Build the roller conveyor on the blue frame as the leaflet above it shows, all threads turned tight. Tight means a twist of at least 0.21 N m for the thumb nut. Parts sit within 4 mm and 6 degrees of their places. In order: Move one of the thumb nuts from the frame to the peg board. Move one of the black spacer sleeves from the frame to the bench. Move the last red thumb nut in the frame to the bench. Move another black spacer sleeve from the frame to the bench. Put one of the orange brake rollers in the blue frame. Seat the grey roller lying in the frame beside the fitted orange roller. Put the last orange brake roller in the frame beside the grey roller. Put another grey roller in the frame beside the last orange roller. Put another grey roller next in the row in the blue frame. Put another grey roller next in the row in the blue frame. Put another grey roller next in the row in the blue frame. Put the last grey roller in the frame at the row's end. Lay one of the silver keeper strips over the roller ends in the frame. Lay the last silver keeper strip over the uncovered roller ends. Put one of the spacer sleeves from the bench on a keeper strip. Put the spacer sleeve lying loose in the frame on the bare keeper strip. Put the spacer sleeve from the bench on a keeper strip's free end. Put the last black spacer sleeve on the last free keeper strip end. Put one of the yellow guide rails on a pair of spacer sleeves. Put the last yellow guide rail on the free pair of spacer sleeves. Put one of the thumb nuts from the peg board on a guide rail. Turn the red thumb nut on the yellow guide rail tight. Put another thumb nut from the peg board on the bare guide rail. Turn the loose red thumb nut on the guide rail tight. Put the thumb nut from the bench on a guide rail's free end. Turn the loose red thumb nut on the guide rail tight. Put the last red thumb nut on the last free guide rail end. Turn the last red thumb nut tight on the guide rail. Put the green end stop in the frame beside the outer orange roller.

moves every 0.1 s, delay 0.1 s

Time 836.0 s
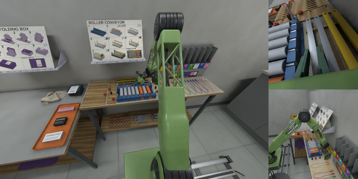C542 R495657437422562491489500599021e543519383

R501483499
R501470497
R501459496
R501459489
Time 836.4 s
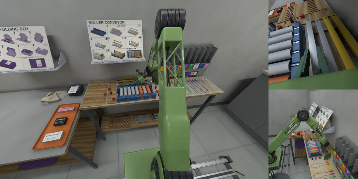C542 R495648436422562491489500599021e543512375

R503467480
R504479475
R503488476
R502494481
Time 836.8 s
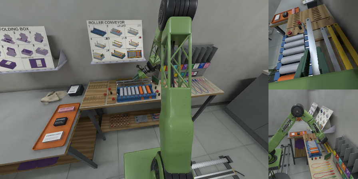C542 R496636428422562492489500599021e544503364

R502497486
R502499492
hold
hold
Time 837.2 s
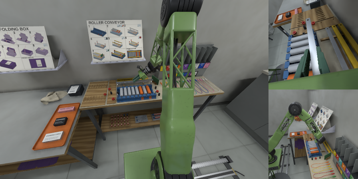C542 R497635422422562491489500599021e544501362

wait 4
R499501501
R499502501
R500506501
R500508500
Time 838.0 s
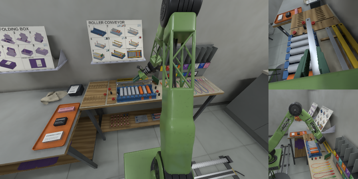C542 R497635423422562491489500599021e544502363

R500508500
R500506500
hold
R500501500
